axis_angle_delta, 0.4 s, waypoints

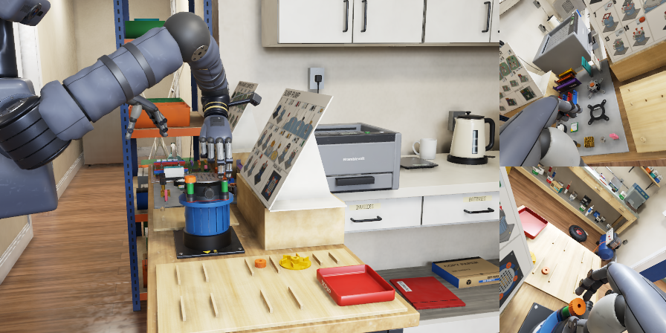R 499 -133 197, -2 -3 -100, -46 -89 4, 31, tips 15 24 125, 24 70 125, 6 69 125, -10 41 66, -21 39 60. L 472 305 240, 0 0 -100, -100 0 0, 96, tips 15 12 123, 21 -106 124, 4 -106 125, -13 -107 122, -28 -104 102. Base. Camera -62 -1149 446, 52 83 -20, 85 -53 -1

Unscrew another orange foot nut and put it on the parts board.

right position: 0.0 0.1 -0.1; rotation: 0.09 -0.08 0.99 0.3; gripper: 2.5; thumb: 0.0 0.4 0.0; index: 0.0 -0.2 0.0; middle: 0.0 -0.3 0.0; ring: 0.0 0.0 0.0; little: 0.0 0.1 -0.1
base: 0.0 0.0 0.0
